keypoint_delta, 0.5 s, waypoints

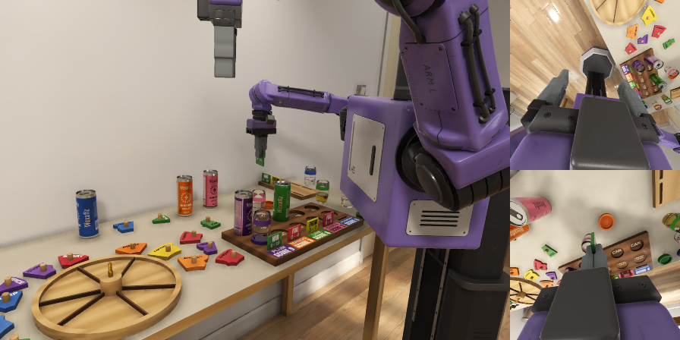R 28 262 1264, 0 100 0, 88 0 47, 5. L -50 -9 635, 0 100 0, -2 0 100, 94. Base. Camera 466, 1 25 97, 100 -4 0

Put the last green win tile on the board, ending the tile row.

R500500500504500502496500497 L500500500500500499500500499 B500500319
